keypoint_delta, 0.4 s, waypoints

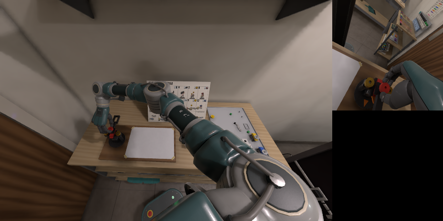R -317 545 326, 0 100 0, -19 0 -98, 20, tips 15 29 124, 24 64 125, 7 64 125, -10 43 56, -22 42 51. Base. Head -29 50. Camera 700, 0 77 64, 100 0 0

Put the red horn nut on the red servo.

R499503500501500484503500514t502511497i499495499m500495498r500500500l500500500 B500500500 E500500
